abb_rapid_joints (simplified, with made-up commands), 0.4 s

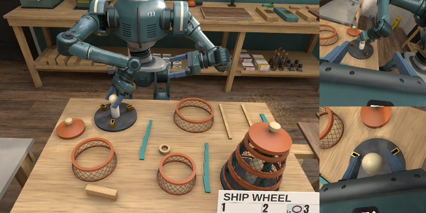R joints 88 16 -105 105 -119 108 142, 446 -113 102, 36 -52 -77, -80 -60 3, 64. L joints 37 44 -15 102 -58 86 -49, 426 161 282, -9 -95 -30, -99 7 8, 110. Torso joints 484. Base. Camera 1286 109 766, -77 1 -63, -1 100 2
T_ROB_R: MoveAbsJ [87.6,15.6,-105.2,104.8,-118.5,108.2,142.4], v10, fine, tool0;
T_ROB_R: g_MoveTo 63.8;
T_ROB_L: MoveAbsJ [37.0,44.4,-14.9,101.8,-58.0,86.0,-48.7], v10, fine, tool0;
T_ROB_L: g_MoveTo 110.0;
Set_torso [483.5];
Set_base [0.0,0.0,0.0];

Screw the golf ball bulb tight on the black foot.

T_ROB_R: MoveAbsJ [89.8,29.3,-99.4,105.1,-100.4,86.5,95.3], v150, fine, tool0;
T_ROB_L: MoveAbsJ [37.2,44.4,-14.8,101.8,-57.9,86.1,-48.6], v10, fine, tool0;
Set_torso [482.4];
